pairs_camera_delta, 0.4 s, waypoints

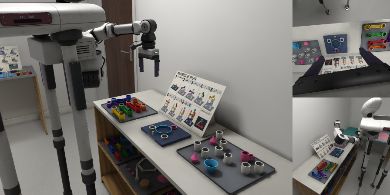R 13 -131 1218, 1 94 35, -63 -27 73, 110. Base. Camera 662, -2 -94 -35

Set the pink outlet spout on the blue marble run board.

position x=-1 y=+0 z=+0 rotation rx=-0.1 ry=+0.0 rz=-0.1 | base forward=+3 left=-45 turn_left=-2.6
